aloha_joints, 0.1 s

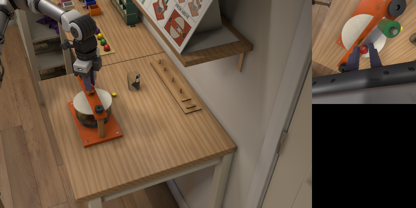R joints -71 104 77 135 71 89 -26, 565 5 169, 0 0 -100, 63 77 0, 22. Torso joints 665. Base. Camera 344 -1037 1028, 30 68 -67, 92 -40 2
[-1.242, 1.811, 1.350, 2.358, 1.246, 1.555, -0.454, 0.20, 0.665, 0.000, 0.000, 0.000]

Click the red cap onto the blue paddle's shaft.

[-1.242, 1.811, 1.350, 2.358, 1.246, 1.555, -0.454, 0.29, 0.665, 0.000, 0.000, 0.000]
